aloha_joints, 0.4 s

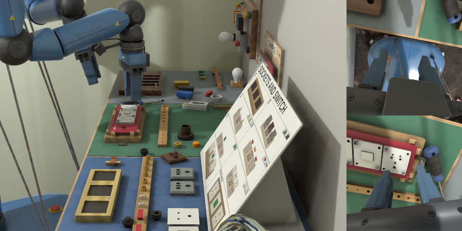R joints -29 -2 109 0 -107 6, 375 -55 63, 0 -1 -100, -38 92 -1, 41. L joints -52 -28 130 -12 -93 50, 249 75 75, 26 0 -97, 0 -100 0, 54. Torso joints 623. Base. Camera 483 -1483 510, 0 94 -34, 100 0 1
[-0.904, -0.493, 2.275, -0.207, -1.616, 0.875, 0.57, -0.501, -0.042, 1.898, -0.006, -1.859, 0.104, 0.43, 0.623, 0.000, 0.000, 0.000]

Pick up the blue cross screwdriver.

[-0.906, -0.493, 2.275, -0.207, -1.617, 0.876, 0.57, -0.642, 0.090, 1.749, -0.004, -1.840, 0.031, 0.43, 0.623, 0.000, 0.000, 0.000]
